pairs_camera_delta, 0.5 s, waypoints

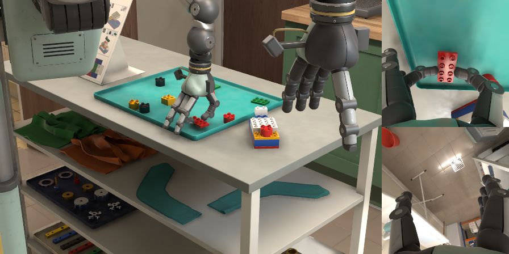R 193 -12 910, 1 91 40, -29 -38 88, 126, tips 0 -75 145, 23 74 147, 0 74 147, -23 74 147. L 18 -13 1726, -4 93 37, 79 -20 58, 25, tips 0 24 129, 23 -90 140, 0 -19 130, -23 -86 141. Base. Camera 702, -1 -92 -40

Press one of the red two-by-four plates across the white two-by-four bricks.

R: position x=+0 y=+0 z=+0 rotation rx=+0.0 ry=+0.0 rz=-0.1 | L: position x=+65 y=-34 z=-40 rotation rx=+0.6 ry=+11.7 rz=+4.2 grip=-15 thumb thumb_x=+0 thumb_y=-2 thumb_z=-1 index index_x=+0 index_y=+3 index_z=+1 middle middle_x=+0 middle_y=+3 middle_z=-1 ring ring_x=+0 ring_y=-1 ring_z=+0 | base forward=+0 left=+0 turn_left=+0.0
